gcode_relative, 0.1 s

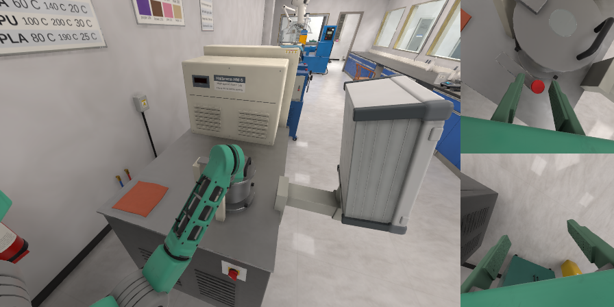R 378 -141 973, 0 0 -100, 0 -100 0, 104. L 447 538 1053, 20 49 -85, 93 -38 0, 43. Base. Head 63 35. Camera 239 79 1540, 37 74 -57, 89 -45 0

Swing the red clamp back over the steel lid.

T2 G91 G1 X0.0 Y0.2 Z-4.2
